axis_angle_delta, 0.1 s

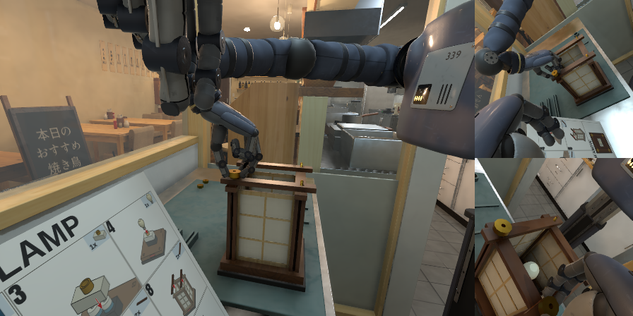R 509 59 239, 0 0 -100, -95 -31 0, 18, tips 15 31 124, 24 63 126, 6 63 125, -10 40 63, -21 39 56. L 521 370 384, 0 0 -100, 0 100 0, 20, tips 15 -29 124, 24 -65 125, 6 -64 125, -10 -40 66, -21 -39 60. Base. Camera 482 520 380, 4 -97 -24, -100 -5 2

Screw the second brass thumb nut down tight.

right position: 0.0 -0.1 0.0; rotation: 0.00 0.00 -1.00 12.5; gripper: 0.3; thumb: 0.1 1.3 -0.4; index: -0.1 -0.8 -0.3; middle: 0.0 -0.6 -0.2; ring: 0.0 0.0 -0.2; little: 0.1 0.0 -0.1
left position: 0.0 0.0 0.0; gripper: 2.0; thumb: 0.0 0.0 0.0; index: 0.0 0.0 0.0; middle: 0.0 0.0 0.0; ring: 0.0 0.0 -0.1; little: 0.1 0.0 -0.1
base: 0.0 0.0 0.0
